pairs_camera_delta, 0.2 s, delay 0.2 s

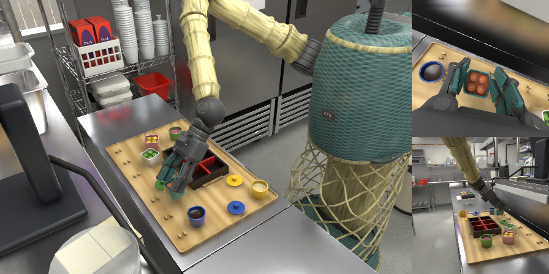R -100 129 951, -49 87 7, -65 -42 64, 52. Base. Camera 739, -4 -82 -57

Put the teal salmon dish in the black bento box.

position x=+12 y=-66 z=+56 rotation rx=+0.5 ry=+2.7 rz=+1.7 grip=-6
